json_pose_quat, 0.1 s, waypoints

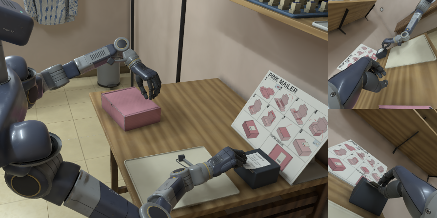R 750 -142 867, 88 -3 -47, 47 -1 88, 0, tips 15 42 124, 24 54 126, 6 54 125, -10 43 56, -22 41 51. L 574 271 956, 12 -28 -95, -40 86 -31, 12, tips 15 -33 125, 21 -61 125, 4 -60 126, -12 -61 122, -28 -63 109. Base. Camera 64 -876 1596, 40 78 -49, 90 -43 5
{"right": {"position": [0.750, -0.142, 0.867], "rotation": [0.371, 0.617, 0.596, 0.356], "gripper": 0.000, "thumb": [0.015, 0.042, 0.124], "index": [0.024, 0.054, 0.126], "middle": [0.006, 0.054, 0.125], "ring": [-0.010, 0.043, 0.056], "little": [-0.022, 0.041, 0.051]}, "left": {"position": [0.574, 0.271, 0.956], "rotation": [0.029, -0.214, 0.964, -0.153], "gripper": 0.012, "thumb": [0.015, -0.033, 0.125], "index": [0.021, -0.061, 0.125], "middle": [0.004, -0.060, 0.126], "ring": [-0.012, -0.061, 0.122], "little": [-0.028, -0.063, 0.109]}, "base": [0.000, 0.000, 0.000]}

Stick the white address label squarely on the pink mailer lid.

{"right": {"position": [0.746, -0.142, 0.881], "thumb": [0.016, 0.052, 0.120], "index": [0.022, 0.046, 0.123], "middle": [0.005, 0.049, 0.123], "ring": [-0.010, 0.042, 0.056], "little": [-0.021, 0.041, 0.051]}, "left": {"position": [0.573, 0.272, 0.957], "rotation": [0.030, -0.214, 0.964, -0.153], "index": [0.021, -0.061, 0.126]}}
